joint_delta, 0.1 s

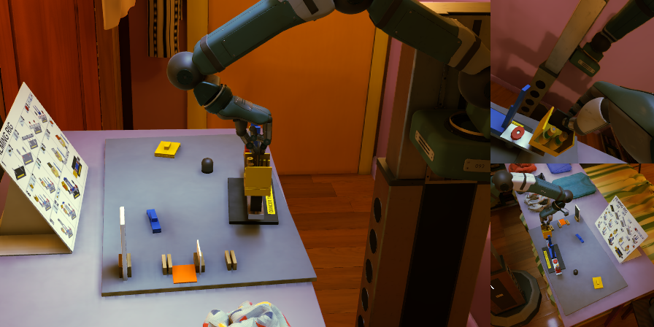R joints 95 53 73 103 -172, 1 -448 219, -7 20 -98, 20 96 18, 0, tips 16 40 124, 16 53 125, 7 45 63. Torso joints 715. Base. Camera 1336 -639 885, -88 11 -46, 10 99 4

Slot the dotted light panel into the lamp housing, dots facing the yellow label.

R500505499496500500t502512495i501492497m500500500 B500500500
